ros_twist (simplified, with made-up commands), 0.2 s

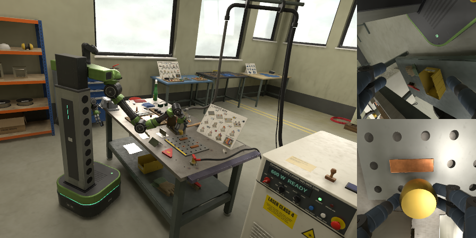R 337 -745 820, 0 -1 -100, -91 42 0, 44, tips 0 -29 145, 12 31 146, -12 32 146. L 251 96 702, -31 -66 -69, 68 35 -64, 89, tips 0 54 145, 12 -53 147, -12 -53 147. Base. Camera -1282 -1399 1617, 86 36 -36, 42 -90 10

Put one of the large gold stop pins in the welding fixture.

right_twist: {linear: {x: 0.003, y: 0.000, z: -0.012}, angular: {x: 0.00, y: 0.00, z: 0.00}}
right_gripper: {position: 0.029}
right_thumb: {thumb_x: 0.000, thumb_y: 0.000, thumb_z: 0.000}
right_index: {index_x: 0.000, index_y: 0.000, index_z: 0.000}
right_middle: {middle_x: 0.000, middle_y: 0.000, middle_z: 0.000}
left_twist: {linear: {x: 0.000, y: 0.000, z: 0.000}, angular: {x: 0.00, y: 0.00, z: 0.00}}
left_gripper: {position: 0.089}
left_thumb: {thumb_x: 0.000, thumb_y: 0.000, thumb_z: 0.000}
left_index: {index_x: 0.000, index_y: 0.000, index_z: 0.000}
left_middle: {middle_x: 0.000, middle_y: 0.000, middle_z: 0.000}
cmd_vel: {linear: {x: 0.000, y: 0.000}, angular: {z: 0.00}}
